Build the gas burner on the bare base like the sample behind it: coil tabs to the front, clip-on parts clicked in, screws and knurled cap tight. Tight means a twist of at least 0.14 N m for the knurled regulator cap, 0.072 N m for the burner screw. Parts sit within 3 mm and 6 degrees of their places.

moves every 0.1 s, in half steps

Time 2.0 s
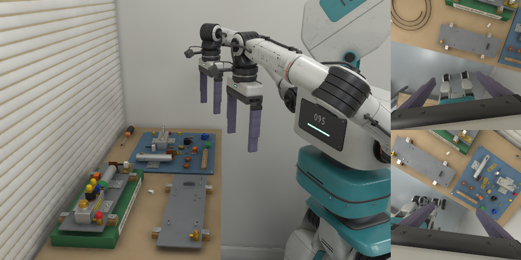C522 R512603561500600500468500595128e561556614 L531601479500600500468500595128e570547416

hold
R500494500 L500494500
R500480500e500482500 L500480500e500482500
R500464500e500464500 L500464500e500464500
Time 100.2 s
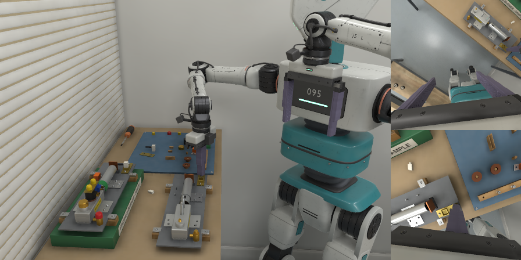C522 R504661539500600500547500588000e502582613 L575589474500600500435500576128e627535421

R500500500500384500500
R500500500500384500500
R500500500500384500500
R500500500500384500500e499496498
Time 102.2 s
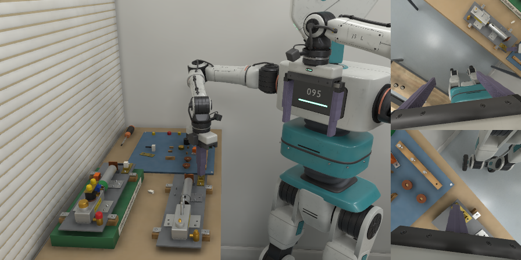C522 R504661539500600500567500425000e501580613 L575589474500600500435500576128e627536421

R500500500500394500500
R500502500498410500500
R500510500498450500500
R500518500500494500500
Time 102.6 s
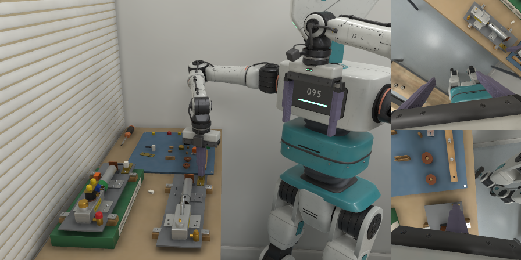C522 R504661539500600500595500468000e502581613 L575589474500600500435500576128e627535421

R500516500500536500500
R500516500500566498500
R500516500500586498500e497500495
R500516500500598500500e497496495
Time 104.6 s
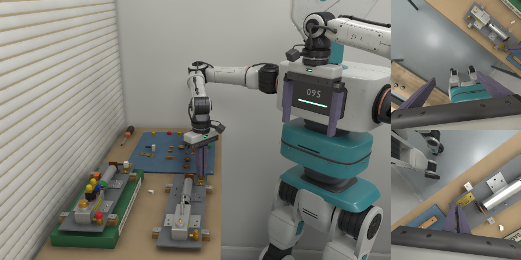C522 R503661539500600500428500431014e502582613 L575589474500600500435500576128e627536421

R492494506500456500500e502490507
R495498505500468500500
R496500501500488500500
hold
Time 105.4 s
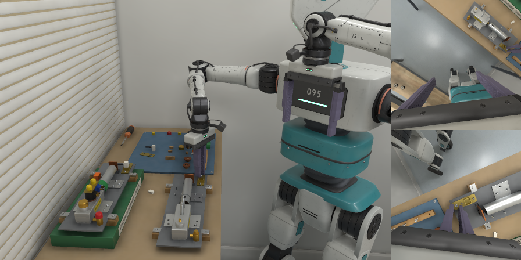C522 R502662540500600500442500418015e502581614 L575589474500600500435500576128e627535421

R500516500
R500512500
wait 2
R500512500500500500485
hold
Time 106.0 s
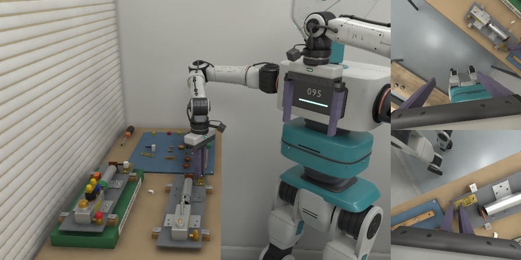C522 R502662540500600500442500418015e502581614 L575589474500600500435500576128e627535421

hold
hold
hold
hold
R501514502500520500500
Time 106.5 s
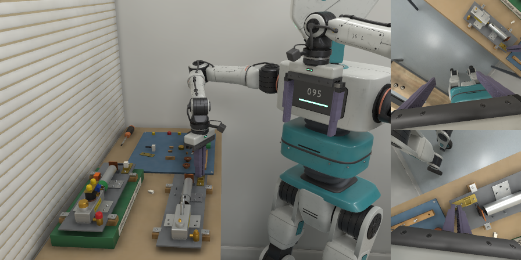C522 R502662540500600500442500418007e502581614 L575589474500600500435500576128e627535421

R501514502500556500500
R503514503500588500500
R505514503500606500500
R506512501500614500500
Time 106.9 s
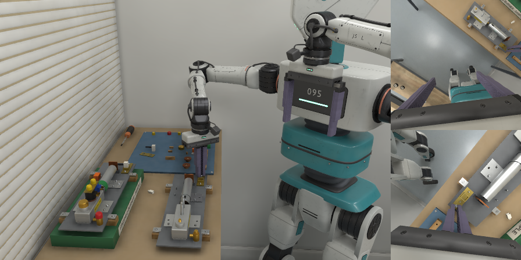C522 R503662540500600500408500462008e503582614 L575589474500600500435500576128e627535421

R506512501500616500500e500502500
R506514499500618500500e499500498
R507512498500618500500e497500495
R505514497500612500500
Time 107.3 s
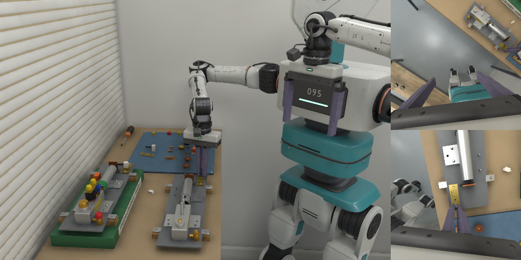C522 R505662541500600500411500545008e502582614 L575589474500600500435500576128e627535421

R503514497500602500500
R501514496500574500500
R499514498500536500500
R498512500500512500500
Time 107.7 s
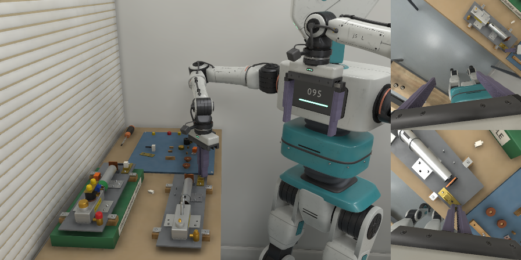C522 R505662540500600500445500583008e502582614 L575589474500600500435500576128e627535421

hold
hold
R498512500500502500510
R498512500500500500507
R498512500500500500500
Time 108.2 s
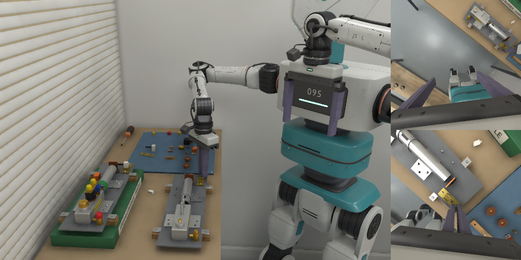C522 R505662540500600500446500584012e502582614 L575589474500600500435500576128e627535421

hold
hold
hold
hold
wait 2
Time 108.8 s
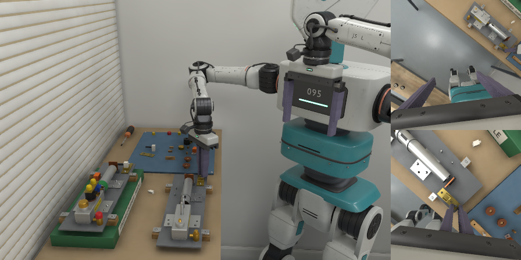C522 R505662540500600500446500584014e502582614 L575589474500600500435500576128e627535421

hold
R500496498
R500476502500496500500
R501458523500476500500
R503452548500454500500
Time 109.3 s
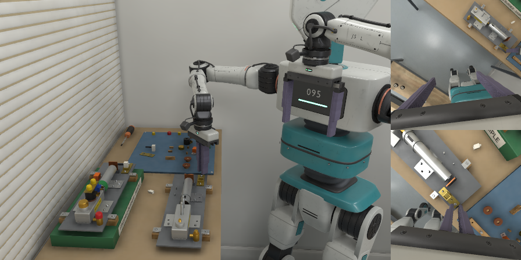C522 R505657542500600500440500580014e504581617 L575589474500600500435500576128e627536421

R506466571500434500500
R505482583500424500500
R506490588500420500500
R506494588502420500500
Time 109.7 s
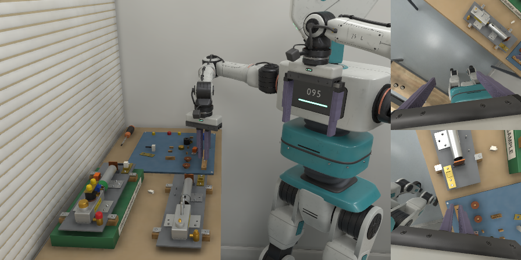C522 R506652559500600499408500538014e519578633 L575589474500600500435500576128e627536421

R506502579502428500500e579496558
R504510569502440500500e571502546
R503520546502456500500
R502528525502472500500
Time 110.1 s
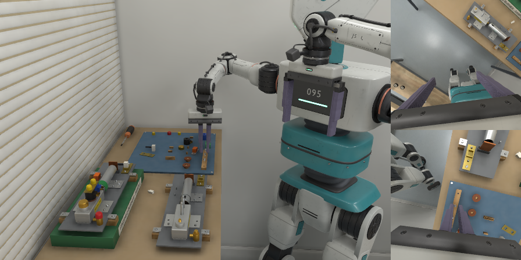C522 R507654573500600500400500494014e534578643 L575589474500600500435500576128e627535421

R500526510500486498500
R499518504
R500510500
R500506500
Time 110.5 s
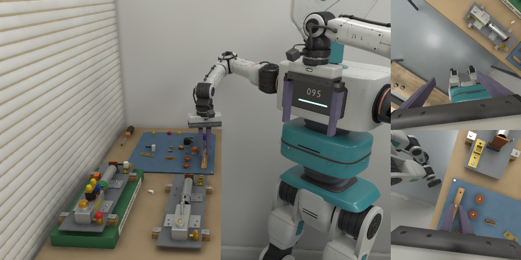C522 R507658575501600500401501488014e535577644 L575589474500600500435500576128e627536421

hold
hold
hold
R500508498
R500516498
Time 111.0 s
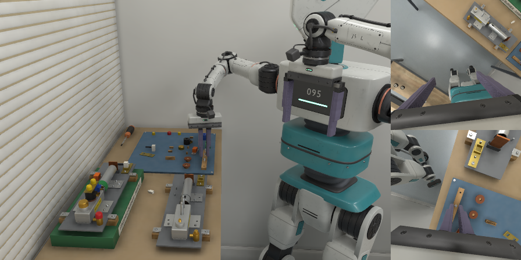C522 R507659575500600500401500488014e534577643 L575589474500600500435500576128e627535421

R500520500
R500518500
R500512500
R500506500
